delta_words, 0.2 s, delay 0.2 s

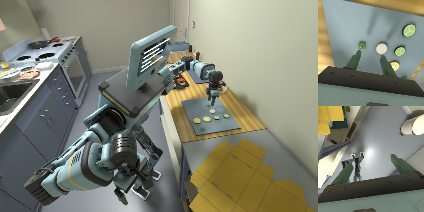R -115 568 264, 0 100 0, -52 0 -86, 110. L 351 740 955, -1 100 0, 9 0 -100, 56. Base. Camera 823, -3 62 78, 100 6 0

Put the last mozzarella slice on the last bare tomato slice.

R right 0 L right 13 down 37 near 38 tipaway 0
